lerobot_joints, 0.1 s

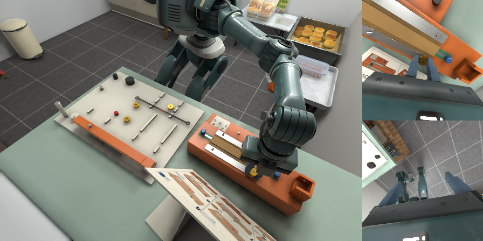R joints 147 49 -115 110 -50 97 -124, 357 -214 268, 0 0 -100, 0 -100 0, 110. L joints 79 82 -67 53 -100 100 1, 358 698 82, -1 0 -100, -51 86 1, 22. Torso joints 254. Base. Camera 649 726 561, -41 -46 -79, -77 64 2
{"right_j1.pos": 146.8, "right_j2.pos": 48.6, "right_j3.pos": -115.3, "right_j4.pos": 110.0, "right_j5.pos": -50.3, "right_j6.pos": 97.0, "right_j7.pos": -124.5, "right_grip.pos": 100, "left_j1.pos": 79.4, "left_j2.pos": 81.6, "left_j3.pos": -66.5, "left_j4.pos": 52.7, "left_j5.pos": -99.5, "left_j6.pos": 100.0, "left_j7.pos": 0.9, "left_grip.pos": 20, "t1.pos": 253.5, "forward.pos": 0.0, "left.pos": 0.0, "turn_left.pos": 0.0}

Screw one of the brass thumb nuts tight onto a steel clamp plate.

{"right_j1.pos": 146.7, "right_j2.pos": 48.7, "right_j3.pos": -115.4, "right_j4.pos": 110.2, "right_j5.pos": -50.5, "right_j6.pos": 96.9, "right_j7.pos": -124.4, "right_grip.pos": 100, "left_j1.pos": 79.7, "left_j2.pos": 81.8, "left_j3.pos": -67.4, "left_j4.pos": 52.7, "left_j5.pos": -98.7, "left_j6.pos": 99.5, "left_j7.pos": -28.1, "left_grip.pos": 0, "t1.pos": 254.7, "forward.pos": 0.2, "left.pos": -0.1, "turn_left.pos": 0.0}
